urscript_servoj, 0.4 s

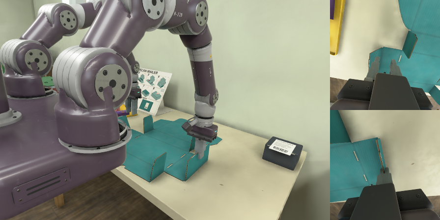R joints -1 35 42 77 0 26 -5, 467 -181 69, 0 0 -100, 10 -100 0, 2. L joints 9 43 20 83 0 33 -4, 502 261 111, 1 0 -100, 9 -100 0, 32. Torso joints 744. Base. Camera -113 -510 451, 71 63 -32, 67 -74 5
servoj([-0.0192, 0.6118, 0.7252, 1.3459, -0.0009, 0.4537, -0.0790]) # right
rq_move(250) # right
servoj([0.1621, 0.7566, 0.3535, 1.4470, 0.0008, 0.5765, -0.0715]) # left
rq_move(167) # left
set_torso([0.744])
set_base([0.000, 0.000, 0.0000])

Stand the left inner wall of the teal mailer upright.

servoj([-0.0192, 0.6123, 0.7238, 1.3450, -0.0002, 0.4567, -0.0803]) # right
rq_move(254) # right
servoj([0.2907, 0.6021, 0.4791, 1.6801, -0.0085, 0.3808, -0.1917]) # left
rq_move(88) # left
set_base([0.000, 0.000, -0.0003])
